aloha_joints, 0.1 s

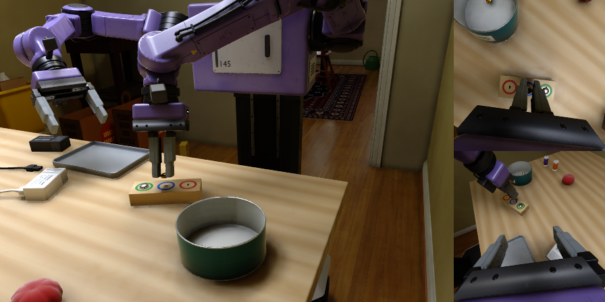R joints 128 75 48 110 119 53 -69, 527 -235 912, 32 67 -66, 92 -38 6, 94. L joints 115 2 58 81 77 78 71, 566 -20 842, 34 11 -93, 32 -95 1, 14. Torso joints 631. Camera 1074 319 1126, -85 -35 -39, -36 93 -5
[2.008, 0.034, 1.013, 1.415, 1.350, 1.356, 1.245, 0.15, 2.242, 1.303, 0.836, 1.912, 2.080, 0.919, -1.210, 1.00, 0.631]

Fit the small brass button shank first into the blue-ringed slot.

[1.999, 0.031, 1.009, 1.412, 1.346, 1.350, 1.251, 0.00, 2.241, 1.303, 0.836, 1.911, 2.080, 0.919, -1.210, 1.00, 0.631]
